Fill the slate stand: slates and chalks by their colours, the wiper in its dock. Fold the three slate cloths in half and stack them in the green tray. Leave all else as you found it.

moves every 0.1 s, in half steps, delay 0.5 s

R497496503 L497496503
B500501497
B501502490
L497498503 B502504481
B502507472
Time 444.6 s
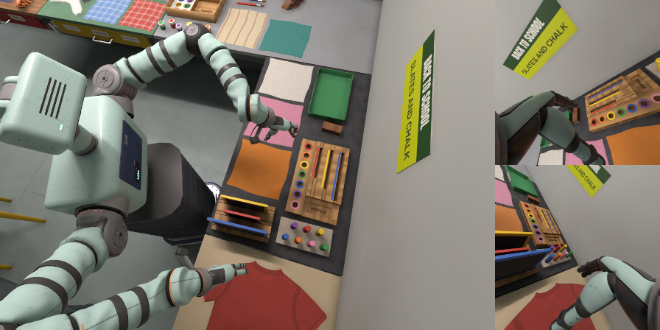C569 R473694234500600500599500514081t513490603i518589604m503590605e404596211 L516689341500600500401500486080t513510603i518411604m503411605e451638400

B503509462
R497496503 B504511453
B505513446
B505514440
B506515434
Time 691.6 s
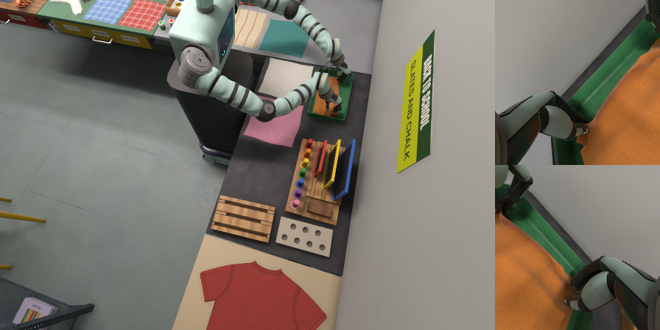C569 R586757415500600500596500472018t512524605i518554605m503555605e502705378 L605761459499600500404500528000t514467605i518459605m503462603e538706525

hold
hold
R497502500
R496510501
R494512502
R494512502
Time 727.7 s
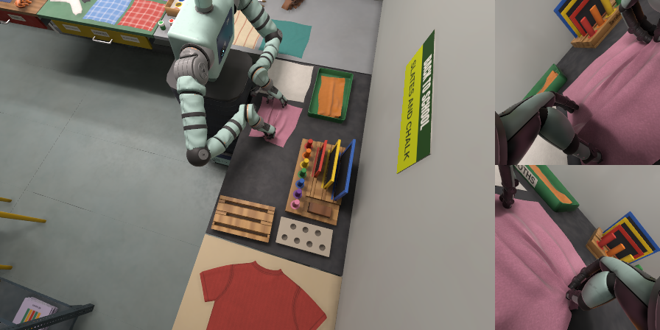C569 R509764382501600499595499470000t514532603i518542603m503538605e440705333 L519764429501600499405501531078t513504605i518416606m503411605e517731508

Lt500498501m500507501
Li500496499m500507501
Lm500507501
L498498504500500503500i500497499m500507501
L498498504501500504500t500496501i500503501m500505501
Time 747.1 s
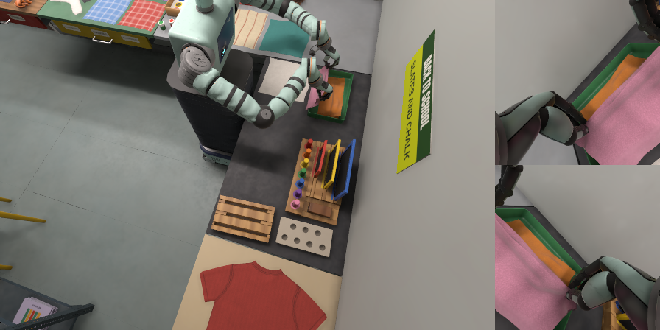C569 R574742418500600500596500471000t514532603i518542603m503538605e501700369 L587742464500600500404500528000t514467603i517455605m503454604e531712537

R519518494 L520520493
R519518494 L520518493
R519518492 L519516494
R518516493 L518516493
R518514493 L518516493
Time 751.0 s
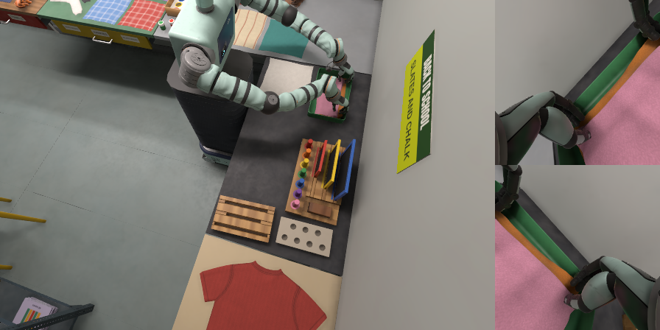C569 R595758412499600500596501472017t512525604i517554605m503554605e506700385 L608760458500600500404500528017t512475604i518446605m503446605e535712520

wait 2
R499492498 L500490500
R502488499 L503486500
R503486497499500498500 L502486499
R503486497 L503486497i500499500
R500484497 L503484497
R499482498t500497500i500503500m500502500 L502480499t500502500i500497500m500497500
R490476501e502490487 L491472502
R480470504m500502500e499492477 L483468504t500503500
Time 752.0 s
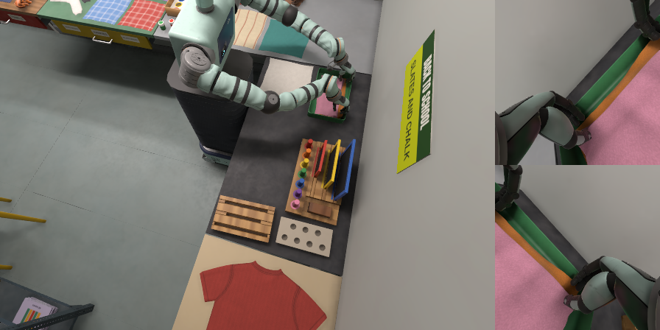C569 R596757412500600500596501472018t512524604i517554605m503555605e507699385 L609758458500600500404500528017t512476605i518446605m503446605e536711520

R475468505t500497500i500503500m500503500e496496477 L478466505t501504500i500497500m500497500
R477468507e494496481 L475464505
R480476504t501497500i500503500m500504500e497496487 L478472505t500503500i500497500m500497500
R484482503500500500500 L485480505t500502500
L491488502501500502500
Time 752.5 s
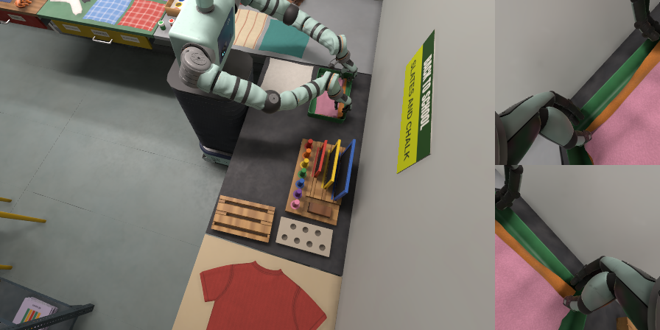C569 R595753412500600500596500472022t512522604i517557605m503556605e507698382 L609753458500600500404500528021t512477605i518443605m503443605e536710521

Rt500499500
R497496500
hold
R496496501t500499500i500501500 Lt500501500i500499500m500499500
R487498506 L488496505
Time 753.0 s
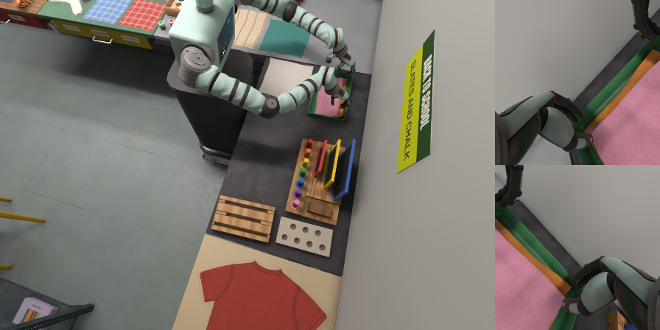C569 R591746413501600500596499472029t513519604i518560605m503561605e506697378 L604747460500600500404500528029t513482605i518440605m503440605e536709525

R475498511t500497500i500502500m500502500 L475496511t500502500i500498500m500498500
R462498517i500502500 L463498518t500502500
R450498524500502500500i500502500m500502500 L451500526t500503500i500498500m500498500
R436502533t500497500i500503500m500503500 L436500533t500504500i500497500m500497500e476514552
R426502537 L427502538500502500500t500502500e471512562
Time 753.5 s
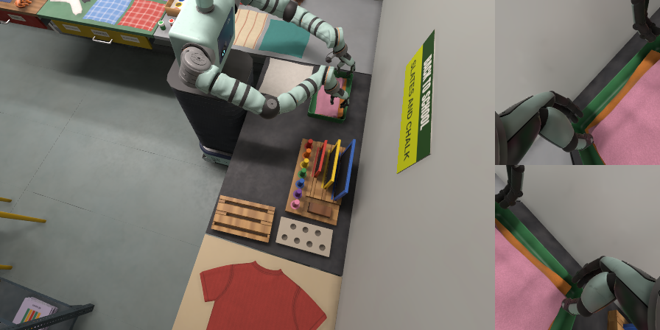C569 R590747414500600500596500472031t513518604i518561605m503561605e505697377 L603747460500600500404500528031t513482605i518439605m503439605e536710526

R422502541t500495500i500504500m500504500 L423502539t500504500i500496500m500496500
R422502541500502500500t500498500i500502500m500502500e486522496 L422502541t500502500i500498500m500498500
R422502541t500495500i500505500m500505500e487520500 L422502541t500505500i500495500m500495500
R420502542t500498500i500502500m500502500e487524506 L423502539498502501500t500502500i500498500m500498500
R422504541501502502500t500494500i500506500m500505500e488528510 L424504541t500506500i500494500m500495500
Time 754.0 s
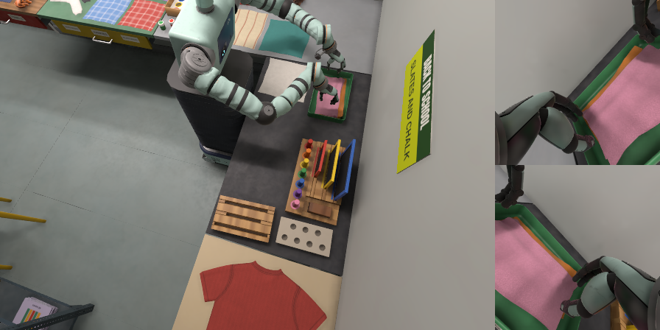C569 R575747421501600500596499471038t513514604i518565605m503565605e501703373 L589747468501600500404501529038t512486605i518436605m503435605e529714539

R423506539t500498500i500502500m500502500 L424506541t500502500i499498500m500498500
R429512537t500496500i500504500m500504500 L429512537t500505500i499496500m500496500
R433520536t500497500m500503500 L434518533
R439526531 L441524529i500498500
R447528527 L447528527
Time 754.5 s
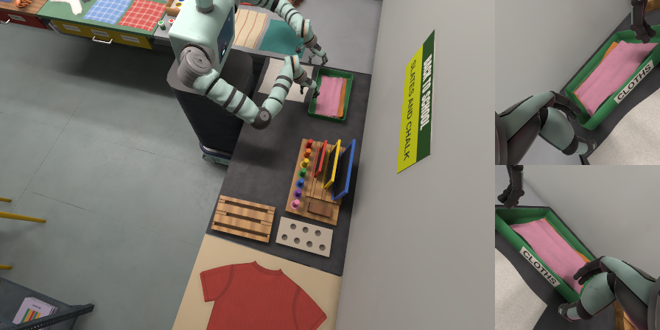C569 R554749433502600500595498470048t513509604i518569606m503569605e497710373 L568748479501600499405502530047t512490605i518431605m503431605e518716555

R448530526e484526519 L448532526
R450530524e484524519 L451530523
R460526518e486520514 L462526520
R472522513 L473524512502502499500
R484518506 L485520505
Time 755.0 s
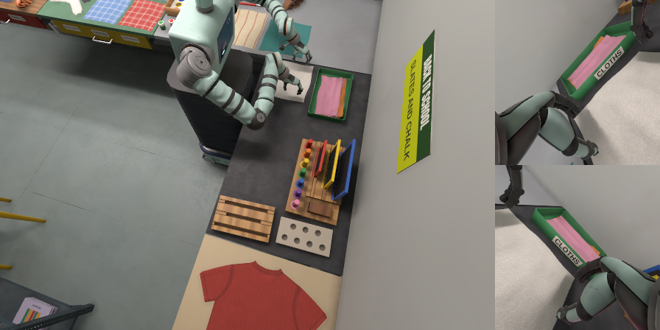C569 R537755442501600500595499470056t512505604i518573606m503574605e492720378 L551755488501600499405501530055t512495605i517427605m503427605e504716567

R494514500 L494514500
R499508498 L499506498
R499500498
hold
hold
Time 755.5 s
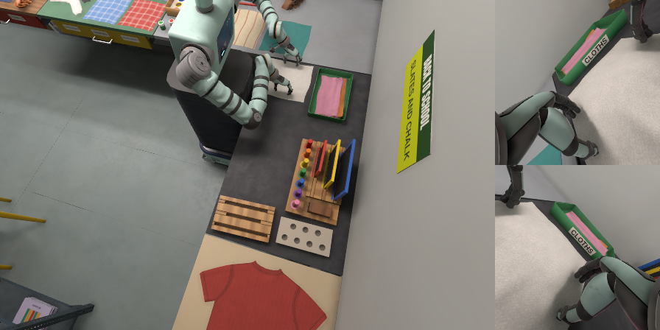C569 R528762447501600500595499470056t512505604i518573606m503574605e488725381 L542762493501600499405501530055t512495605i517427605m503427605e496717571

R499500498 L497498500
R497502497 L497502500
R496502498 L497502500500498500500
L497502500
R497502500 L497502500t501500500m500499500
L497504500
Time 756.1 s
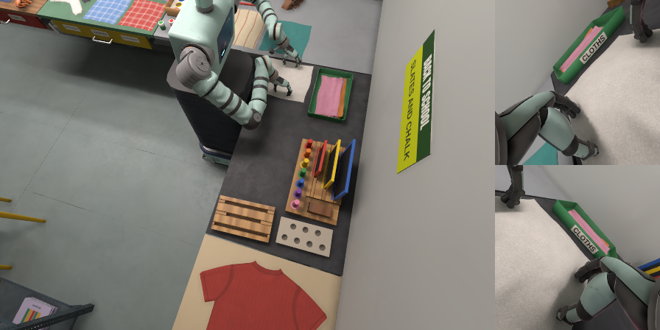C569 R528764447501600500595499470056t512505604i518573606m503574605e488725381 L542764493501600499405501530055t512495605i517427605m503427605e495717571

L497504500
R497504500
L497504500
Rt501499500
Rt501503500i500498500m500497500 Lt501497500i500503500m500503500
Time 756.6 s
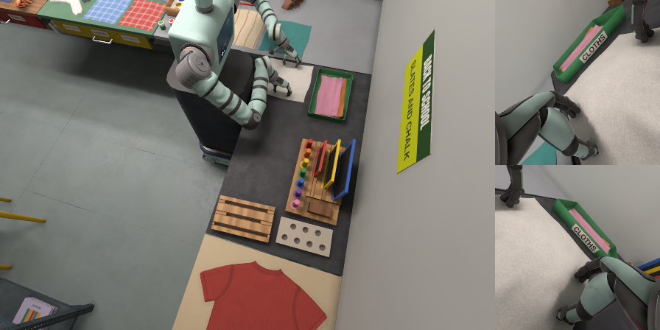C569 R527764447501600500595499470056t512505604i518573606m503574605e488725381 L542764493501600499405501530055t512495604i517427605m503426605e495718571

Rt500509500i500492500m500491500 Lt501492500i500509500m500509500
Rt500512500i500489500m500488500 Lt501488500i500513500m500512500
Rt500513500i500489500m500488500 Lt501488500i500512500m500503500
Rt501500500i500489500m500502500 Lt501492500i500503500m500502500
Rt502515498i500491498m500496499 Lt502476496i500511497m500507499
R500504497t503531492i499483495m501490497 Lt504462489i500519493m501514497
Rt504542485i499476491m501484496 Lt505458486i499522492m501516497
Rt504539485i499480492m501486496 Lt504468486i499518493m501516496
Rt503522490i500485495m500488498 Lt502481491i499514496m500514498
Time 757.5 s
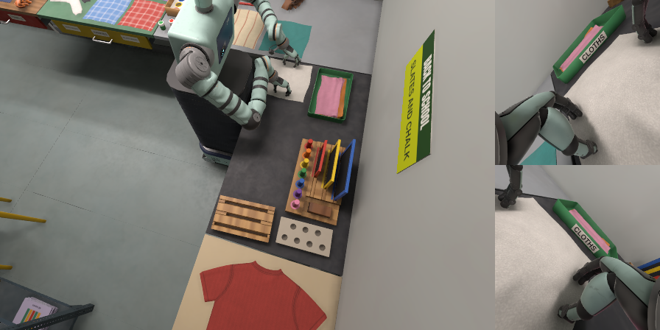C569 R527764447501600500595499470044t512509605i518564606m503566605e488725381 L542764493501600499405501530045t512492605i517439605m503430605e495718571

Rt502515494i500487496 Lt503483492i500513496
Rt502511496i500488497m500496501 Lt503487495i502512497m500504501
Rt501507498i499491497 Lt503492497i503509498m500501501
Rt501502500i501493499m500498501 Lt501497500i502507499m500499502
Rt501499502i501495500m500499501 Lt500499501i500505500
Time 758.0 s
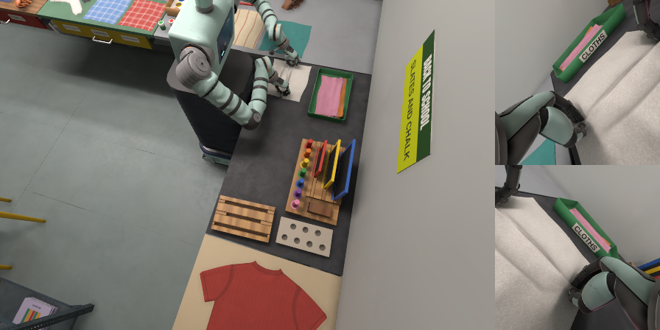C569 R528765447501600500595499470001t513537598i516548601m504552601e488725381 L542765493501600499405501530002t513464600i516453601m504446602e495718571

Rt500497502i501497500 Lt500501501i500503500m500498502
Rt500497502i500498500 Lt500502501
Rt500497501i500499500 Lt500502501i500502500
Rt500497501i500500501m500501501 Lt500503501i501501500
Ri500501501 Lt500503501
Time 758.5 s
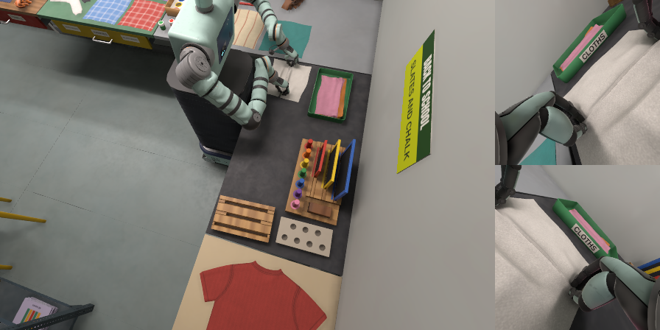C569 R528765447501600500595499470000t513536601i517547604m504550603e488725381 L542765493501600499404502530000t514465601i517454604m504451603e495718571

Rt500501500i500499500m500500501 Lt500499500i500503500m500500501
Rt501507498i500496498m500498499 Lt500494498i500505498m500501500
Rt501509497i499494498m500497499 Lt501492497i499507497m500502499
Lt501491497i500507497m500502499
hold
Ri500494498
Rm500498500
Rt501508498 Lm500501500
hold
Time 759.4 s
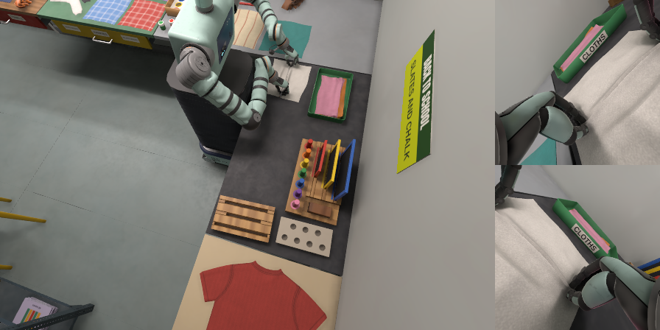C569 R528765447501600500595499470001t513533603i517545604m504547604e488725381 L542764493502600499404502530000t513466603i518455604m504452603e495718571

R496500498498500501500t501509497i500493498
R497496500t501509497m500497499 L495498497501502502500
R497494500 L495494497
R497492500t501510497i499492497 L497492497i499508497
R497490500 L499490498
R497488500 L499488498501500502500
R499486498t501510496m500497499 L499486498
R502484499i499491497 L502482499
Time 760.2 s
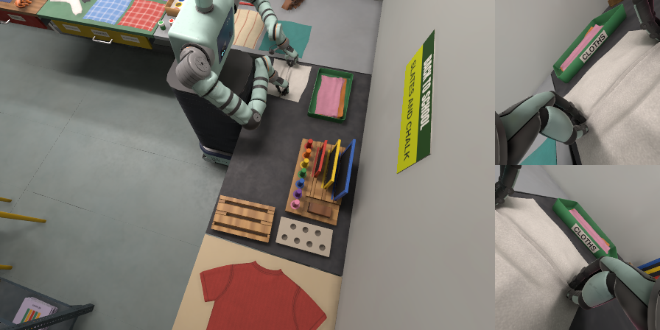C569 R528764447501600499595499470000t513533603i518545605m504546604e488725381 L542764493501600500405501530000t514466603i518455604m504454603e495718571

R502482499e508492501 L503480497
R502480499501500502500t501510496 L503480497
R503480497 L503482497
R503480497t501511496 L502482496501500502500
R500486497 L500484497
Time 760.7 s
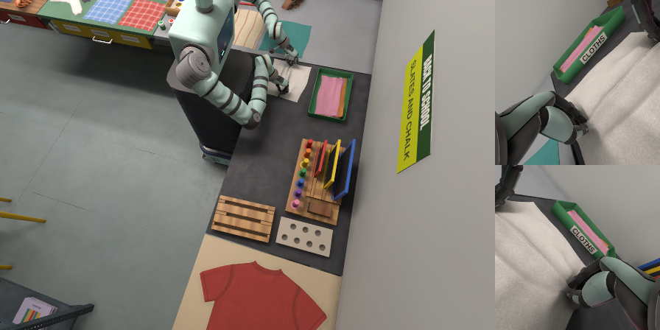C569 R528762447501600499595499470000t513534603i518545605m504545604e488725382 L542762493500600500405500530000t514466603i518455605m504454603e496717571

R499492498
hold
hold
hold
hold
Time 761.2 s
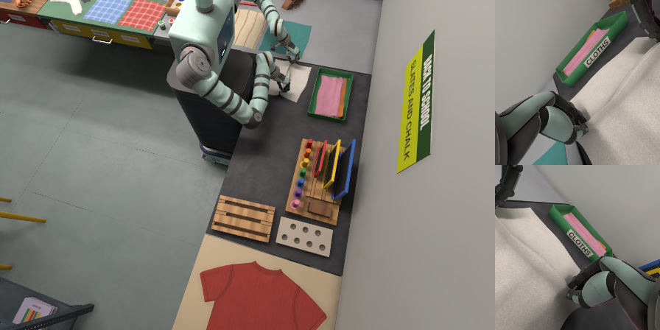C569 R529757447500600500595500470000t513533603i519544605m504545604e489724382 L543757493499600501405499530000t514466603i518455605m504454603e499716571

hold
L499498498
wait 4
R503488497 L502488496
R507480496 L506478495499500498500
R510474494 L510472494e518486500
R512468492 L513470494
R515466493 L513468494
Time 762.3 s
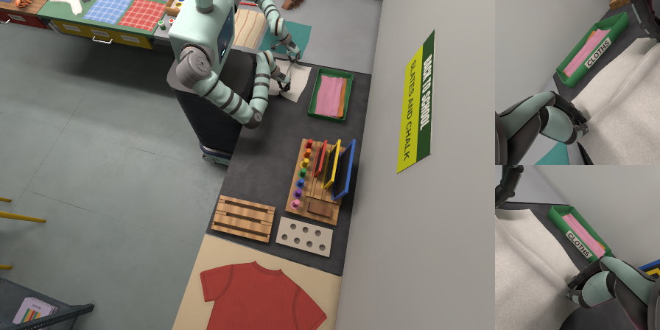C569 R529757447500600500595500470000t513533603i519544605m504545604e489724382 L543757493499600501405499530000t514466603i518455605m504454603e499716571

R515466493500498500500 L512466492
R513466491 L513464491499498498500
R515464490 L515462490
R517462489e516480494 L515460487
R515460487 L515460487
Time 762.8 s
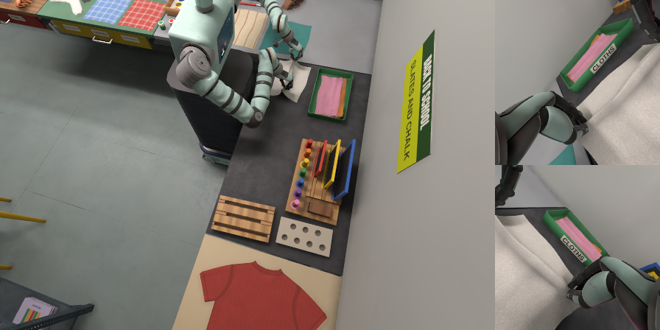C569 R533750445500600500595500470000t513533603i519544605m504545604e491722382 L547750491500600500405500530000t514466603i518455604m504454603e504713570

R517460486499498498500 L515460487500498500500
R517460486 L517460486
R519462482 L519462482
R520466475 L520466475
R521476466 L521474466
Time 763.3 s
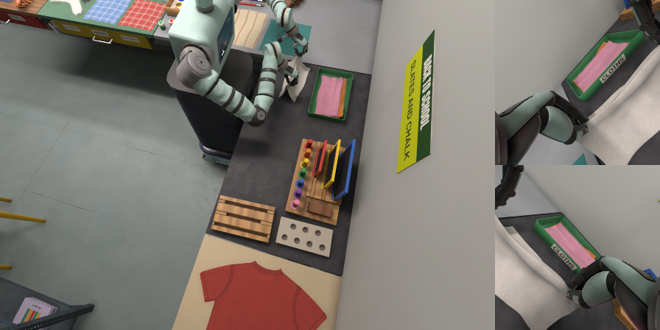C569 R538741443500600500596500471000t513533603i519544605m504545604e494718381 L551741489500600500404500530000t514466603i518455604m504454603e511710567

R523484459 L522482458
R524490454 L522490452
R522494452 L522494452
R526496460 L526496460
R530498467 L528498468
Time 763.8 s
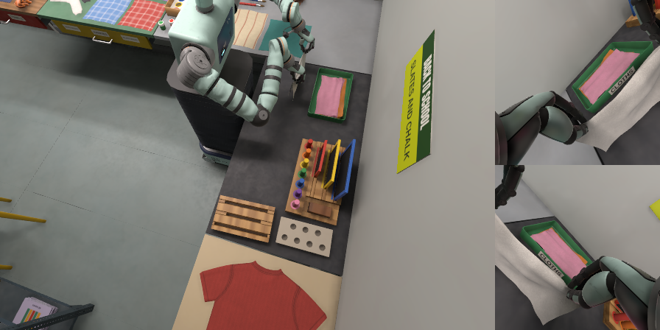C569 R544732437500600499596500471000t513533603i519544605m504545604e497713377 L557732483500600500404500529000t513466603i518455604m504454603e520708560

R526500478 L527500479
R519500489 L521502490
R510500497
L500496500
hold
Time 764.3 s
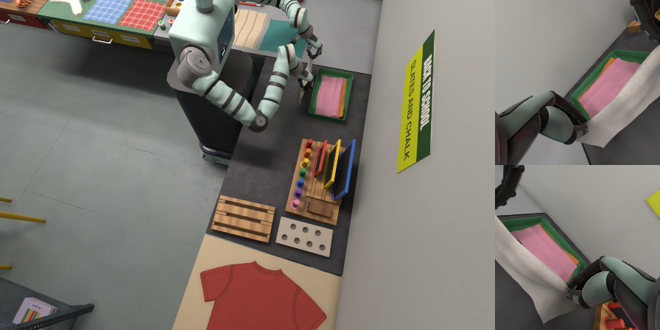C569 R552731425500600500596500471000t513533603i519544605m504545604e495710370 L565731471500600500404500529000t513466603i518455604m504454603e528709548

hold
hold
hold
hold
hold
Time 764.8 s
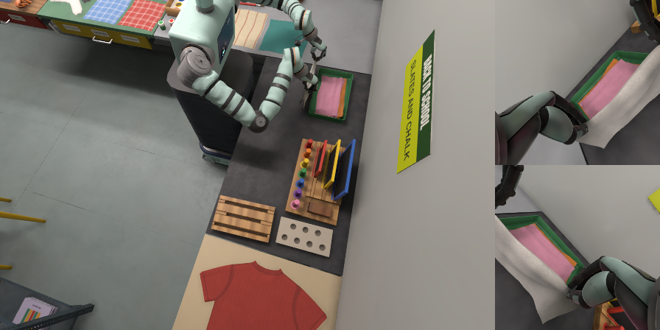C569 R555732424500600499596500471000t513533603i519544605m504545604e495710369 L568732470500600500404500529000t513466603i518455604m504454603e529709547

hold
hold
hold
hold
hold
